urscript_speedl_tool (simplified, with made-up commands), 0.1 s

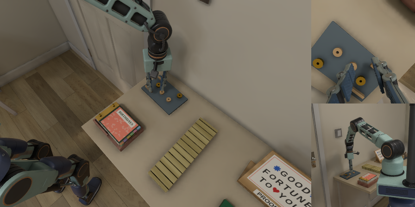R 12 594 443, 0 100 -1, -99 -1 -14, 37. Base. Camera 676, 1 86 52, 100 -2 0

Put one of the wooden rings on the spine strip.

speedl(in_tool([-0.027, -0.088, 0.068, -0.02, -0.01, -0.36]), a=5)
rq_move(187)
set_base([0.000, 0.000, 0.00])
